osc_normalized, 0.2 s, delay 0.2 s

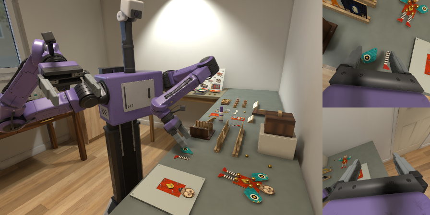R 430 -371 383, 87 12 -48, 13 -99 -1, 94. L 378 86 70, 55 32 -77, 51 -86 1, 79. Base. Camera 897 -481 472, -74 60 -29, 64 77 -4

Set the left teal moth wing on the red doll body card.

[0.000, 0.000, 0.000, 0.000, 0.000, 0.000, -1.00, -0.003, -0.003, -0.088, 0.000, 0.000, 0.000, -0.67, 0.000, 0.000, 0.000]
